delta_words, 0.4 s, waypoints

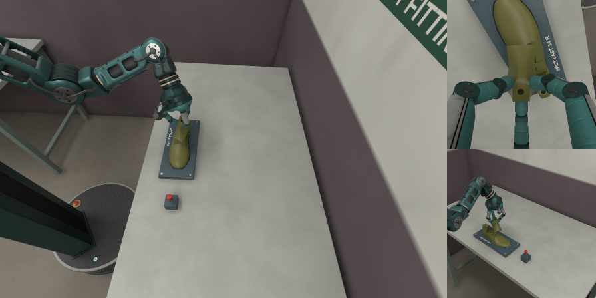R -124 569 509, 4 100 5, -55 -2 84, 24, tips 0 -20 152, 18 10 152, -18 10 152. Base. Camera 724, 4 82 57, 100 -4 0

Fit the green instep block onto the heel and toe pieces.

R left 18 down 21 away 13 tipnear 2 ccw 22 tipleft 2 close 15t500516492i486487492m514487492
